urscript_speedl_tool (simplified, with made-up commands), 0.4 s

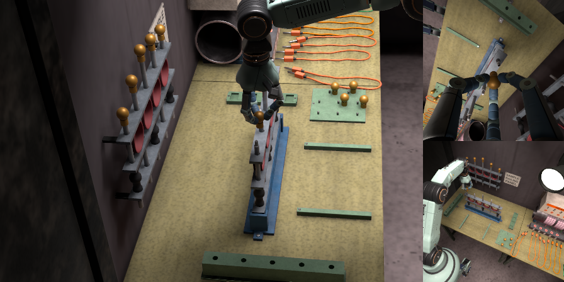R 30 979 1305, 0 100 0, -99 0 17, 19, tips 0 -16 146, 15 9 146, -16 9 146. Base. Camera 1319, -5 63 78, 100 8 0

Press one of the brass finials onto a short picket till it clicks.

speedl(in_tool([0.033, 0.018, 0.013, 0.01, -0.01, 0.00]), a=5)
rq_move(248)
set_thumb([0.000, 0.000, 0.000])
set_index([0.000, 0.000, 0.000])
set_middle([0.000, 0.000, -0.003])
set_base([0.000, 0.000, 0.000])
